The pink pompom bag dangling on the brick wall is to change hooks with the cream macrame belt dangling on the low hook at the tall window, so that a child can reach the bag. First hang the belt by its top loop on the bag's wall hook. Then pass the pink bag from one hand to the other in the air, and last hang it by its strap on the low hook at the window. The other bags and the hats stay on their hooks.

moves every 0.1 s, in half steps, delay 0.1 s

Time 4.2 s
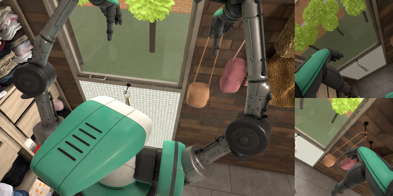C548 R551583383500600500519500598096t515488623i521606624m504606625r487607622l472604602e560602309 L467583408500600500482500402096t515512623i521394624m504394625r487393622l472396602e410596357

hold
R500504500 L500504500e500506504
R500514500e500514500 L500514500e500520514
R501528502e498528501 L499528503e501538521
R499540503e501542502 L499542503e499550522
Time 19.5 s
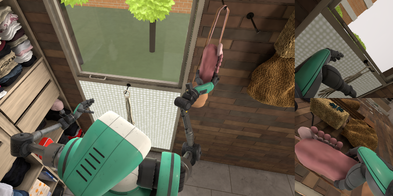C548 R573653428519487597598493480064t516506625i520585626m504585626r488582622l472584609e558741362 L399751455598500520520500402096t515512623i521394624m504394625r487393622l472396602e344704357

Rt499492499i500510499m500511499r500511500l501506499
Rt499486499i501516499m500516499r500515499l501509497
Rt500485499i501513500m500517500r500517499l500513495
Rt500485497i501516496m500516498r500518498l499516492
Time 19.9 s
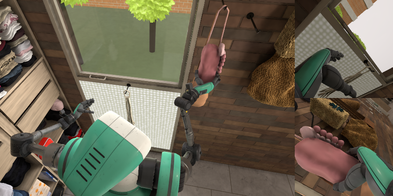C548 R573653428519487597598493480087t515496624i521599625m504598625r488595622l473592608e558741362 L399751455598500520520500402096t515512623i521394624m504394625r487393622l472396602e344704357

Rt500484494i500515493m500516494r500518495l499516491
Rt499487493i500513492m501513493r500513495l500510493
Rt500492495i500509495m501507496r500508495
Rt500498498i500502499l500504497
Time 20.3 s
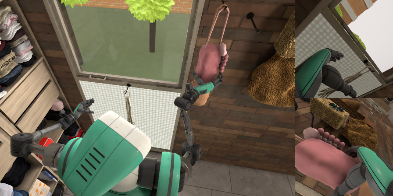C548 R573653428519487597598493480096t515476617i521617617m504617619r488616617l473608599e558741362 L399751455598500520520500402096t515512623i521394624m504394625r487393622l472396602e344704357

Rr500502499
Rl499504497
Rl499504497
Rl499504497
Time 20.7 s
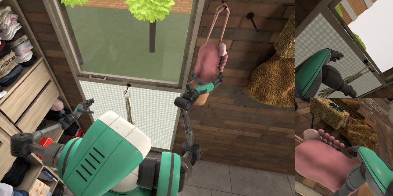C548 R573653428519487597598493480096t515477617i521616618m504617619r487618615l473611597e558741362 L399751455598500520520500402096t515512623i521394624m504394625r487393622l472396602e344704357

hold
hold
hold
hold
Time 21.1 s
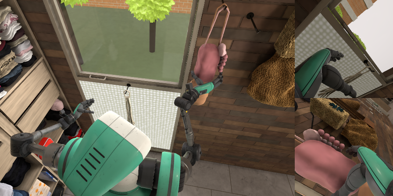C548 R573653428519487597598493480096t515477617i521616618m504617619r487618615l472614595e558741362 L399751455598500520520500402096t515512623i521394624m504394625r487393622l472396602e344704357

hold
R502500499
hold
hold
hold
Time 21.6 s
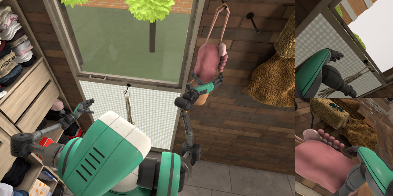C548 R573653427519487597598493480096t515477617i521616618m504617619r487618615l472614595e558741362 L399751455598500520520500402096t515512623i521394624m504394625r487393622l472396602e344704357

R499522490
R496548480
R496558477
R496556477e500544448
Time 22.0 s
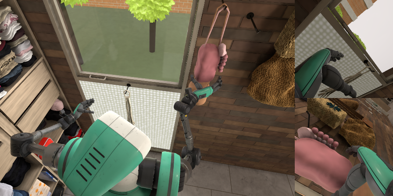C548 R572662424519487597598493480096t515477617i521616618m504617619r488618615l472614595e557748355 L399751455598500520520500402096t515512623i521394624m504394625r487393622l472396602e344704357

R496556477e502540443
R489556481500502500500t500503502i500497502m500497502r500496502l500497502e494538447
R450554493497506500500t500508505i500492505m500491505r500491505l500492506e477528475
R407554505493510501500t500511506i500488507m500488506r500487506l500489507e460518508
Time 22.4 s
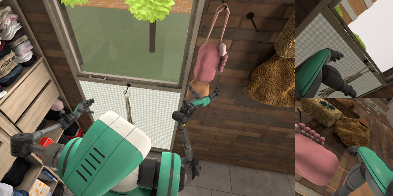C548 R567674420521488597597493478096t515480619i521613620m504614621r488614617l472611598e556757345 L400751455598500520520501402096t515512623i521394624m504394625r487393622l472396602e344704357

R388556513491510502500i500488505m500488504r500488504l500490507e451514520
R388558516490504501500t500511503i500487503m500489502r500489502l500491505e450514516
R395562521490496501500t500506502i500499500m500501500r500496500l500497502e456516503
R401568526491488502500t500519504i500494502m500497501r500497500l500498501e461518494
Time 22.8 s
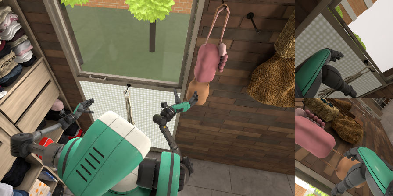C548 R544687424524494597597492475093t515492624i521599625m504601625r488600622l472599605e545760348 L399751455598500520520500402096t515512623i521394624m504394625r487393622l472396602e344704357

R407572532491482502500t500499500i500498500m500496500r500497500l500503499e467518486
R412574538490478501500t500502499m500495500l501498501e473516484
R417574547490476501500t500497499m500501500e480514483
R420574552490474501500t501516501i500493501m500496500e484510487
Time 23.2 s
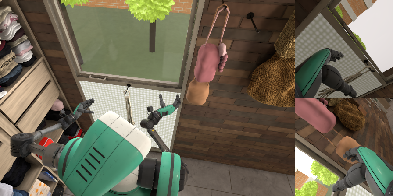C548 R524704432510501599599492490086t515497625i521597625m504599625r488597622l472599605e539763345 L399751455598500520520500402096t515512623i521394624m504394625r487393622l472396602e344704357

R423576555490472501500t500500499i500501500m500498500e500502497
R426578555490472501500t500507501i500495501e514494507
R429578555488474502500t500492498i500504499e506494508
R429580555488474502500t500495499e492498506
